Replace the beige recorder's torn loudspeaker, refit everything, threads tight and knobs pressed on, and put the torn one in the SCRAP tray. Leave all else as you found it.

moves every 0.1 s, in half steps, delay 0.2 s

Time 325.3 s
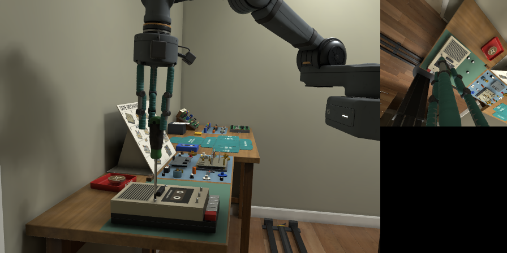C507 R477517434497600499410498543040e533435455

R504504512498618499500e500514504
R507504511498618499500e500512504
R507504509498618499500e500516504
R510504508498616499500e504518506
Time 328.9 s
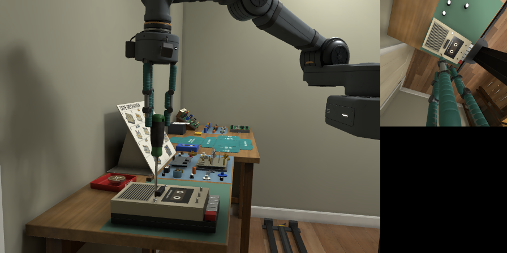C507 R478515438499600502537498593040e534439457

R498498489502384501500e500496496
R500498487500384500500
R502498488500384500500
R504502489501382498500
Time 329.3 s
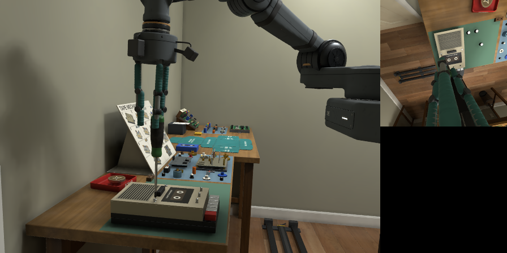C507 R477516435498600501451498587040e533437456

R506500489503384499500
R508500490502384501500e505494498
R510498495502384501500e505496498
R513498499500392500500e504492501
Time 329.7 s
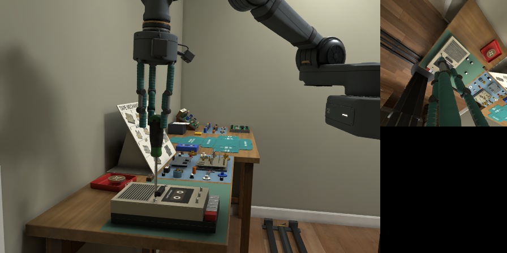C507 R478516433498600499401499517040e533433455

R507498498500432500500
R503498499500476500500
hold
hold
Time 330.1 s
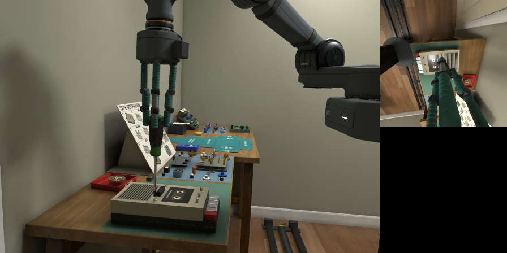C507 R479515432499600498415498447040e534432455

R500508500
R500516500500508500500
R496512500500548500500
R490504503500592500500
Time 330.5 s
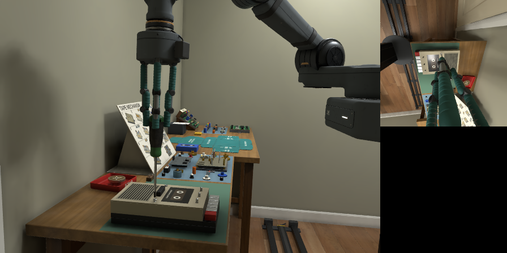C507 R480516432499600498416498446040e534432455

R488504504500614500500
R488504509498618499500e495516502
R492504510498618499500e495518502
R495504513498618499500e496516505
